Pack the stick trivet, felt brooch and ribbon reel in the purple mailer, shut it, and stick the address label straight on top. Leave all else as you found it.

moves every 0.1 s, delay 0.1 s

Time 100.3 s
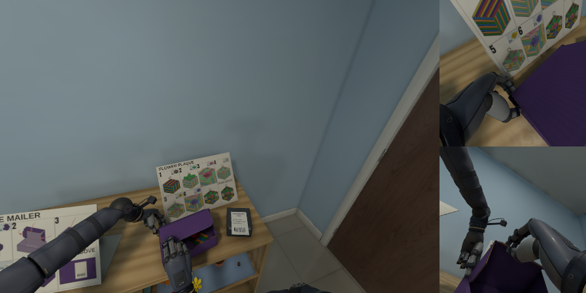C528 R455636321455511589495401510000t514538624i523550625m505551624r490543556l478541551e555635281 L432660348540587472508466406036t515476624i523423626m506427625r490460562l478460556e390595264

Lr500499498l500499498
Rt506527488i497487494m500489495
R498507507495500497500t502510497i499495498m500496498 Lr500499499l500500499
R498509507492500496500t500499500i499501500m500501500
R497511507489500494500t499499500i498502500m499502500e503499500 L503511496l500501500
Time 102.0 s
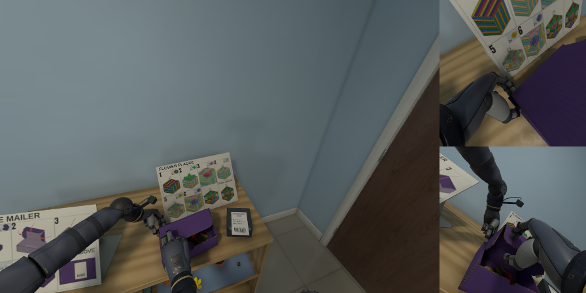C528 R457639318469572562468431565043t515521624i524577625m508580625r490541564l479539558e560635277 L433660347540587471507466406035t515477624i523425626m506429625r490458559l478459554e390595263

R497470506483500491500i500497500m499494500r500499501e470494515
R493472513484500492500i500496500r500499501e466490519 L502506498r500499499
R490477520485500493500 Lt501494500
R489485522489500494500 Lt501495500
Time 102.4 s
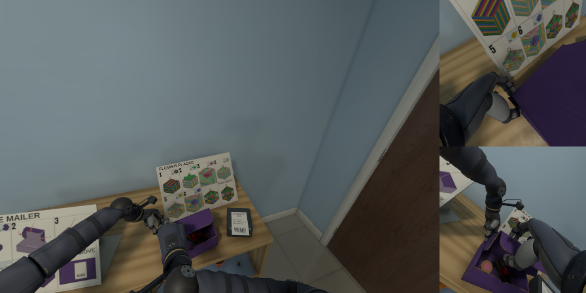C528 R456628320479588542461453579040t515520624i524575625m506574625r490541565l478539559e548633283 L433661347540587471507466406035t515477624i523425626m506429625r490458559l479459553e390595264

R491492519493500496500
R496497511496500499500 Lt500495500m500501500r500501501
R499499504 Lt500496500i500501500l500500501
R500500501500500500500 Lt500497500r500501502l500501502
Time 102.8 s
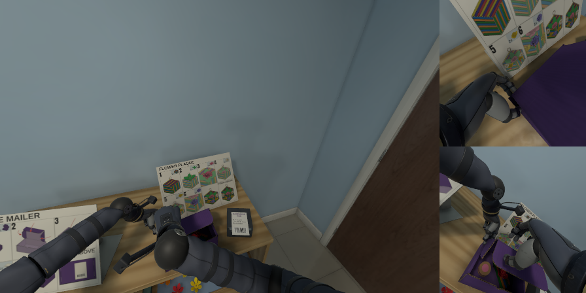C528 R453623327485594530458466584039t515520624i524574625m506574625r490541566l478539559e540629288 L433661347540587471507465406035t515477624i523426626m506430625r490458558l479459553e391595263

Lt500498500m500499500r500501502
R500501501 Lt500499500i500501500r500501503l500501502
R500504502499500499500 Ll500500502
R499508504497500498500 Lr499500502l500500502
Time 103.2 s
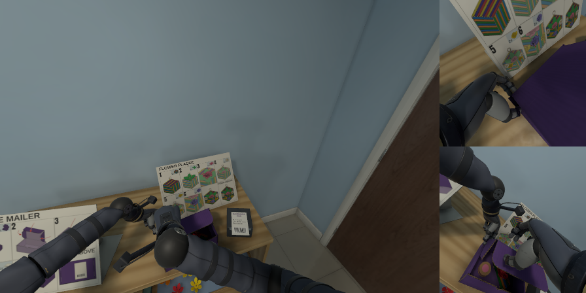C528 R452623327485594530458466584039t515520624i524574625m506574625r490541566l478539559e539629289 L433661347540587471507465406035t515477624i523425626m506429625r491459561l479460555e391595263

R498512507495500498500 Lr499500502
R498515507494500498500
R499520504497500499500 Lr500500501l501500501
R500523501502500501500 L503507497
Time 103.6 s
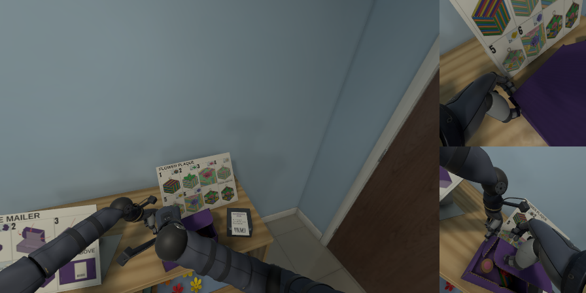C528 R452628329488596524457473586039t515520624i524574625m506574625r490541566l478539559e538629289 L433661347540587471507466406035t515478624i523426626m506429625r490460564l478460557e391595263

R501523499506500503500
R502521498509500504500t501501500 L503507496r500500501
R502517497512500506500e521508489
R503513497515500508500e523508489
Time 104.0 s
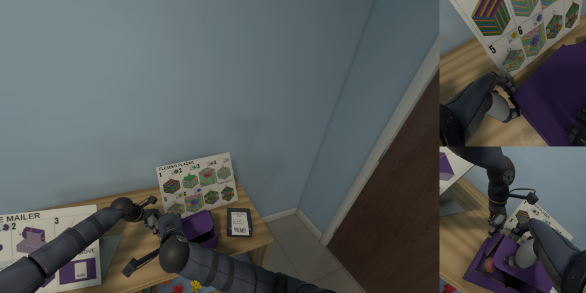C528 R452637329484594531458465584040t515519624i524574625m506574625r490541566l478539559e544632284 L433661347540587471507466406035t515477624i523425626m506429625r490459564l479460558e390595263

R503511496517500509500t501507499i500497500m500497500r500500499l500500499e522508487
R502511496517500508500t501513498i499495500m500494499r500500497l501500497e519507485
R502512497517500508500t501513497i499494499e516505485
R502512497517500509500t501510498r500500497e514505487
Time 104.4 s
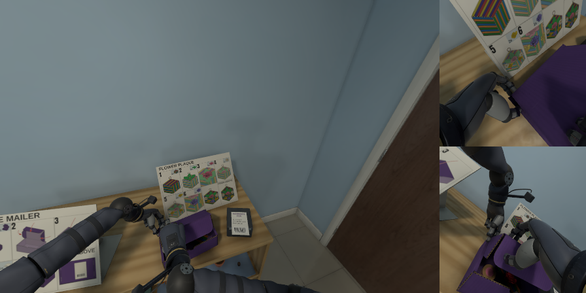C528 R452641327474582551463443573036t515522624i524573625m506573625r490541564l479539558e553635279 L433660347540587471507466406035t515477624i523425626m506429625r490460565l479460558e390595263

R502513497517500509500t500505499r500500497l501501498e511504489
R502514497516500508500t500502500i500498500m500498500l500500498
R502514497515500508500t500500501i500499500m500499500r500500497l500500498
R502514497514500507500t500499501i500500501r500501498l500501499
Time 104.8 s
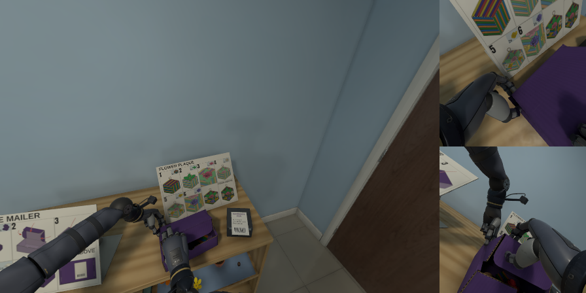C528 R453645326466563569472423557029t515527623i523570625m506570625r490541561l479540555e558637274 L433660347540587471507466406035t515477624i523425626m506429625r490460565l479460558e390595263

R502514497510500505500t500498501i500501500r500501500l500501500
R502514497t500497500m500501500r500500502l500500501
R502512497500500500500r500500503l500499502 Lt500501500i500501499l500500501
R502509497497500498500l500499502 Lt500503500m500498500r500500501
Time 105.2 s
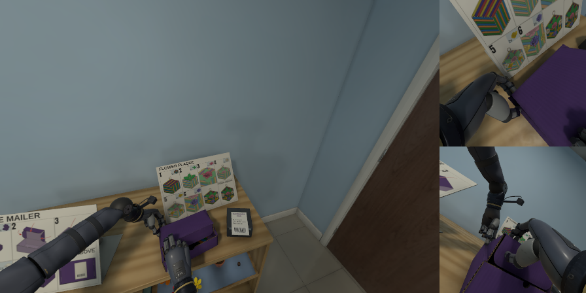C528 R454650324462550577478414545031t515526624i523572625m506571625r490541560l479540554e559637272 L433660347540587471507466406035t515477624i523425626m506429625r490460565l479460558e390595263

R502505498492500496500r500500502 L502507498t500504501m500497501
R501500499487500494500t500499501l501500502 Lt500505500
R501497499484500493500r500500502 L502506498t500505501i501500500m500498500
R501498498484500492500
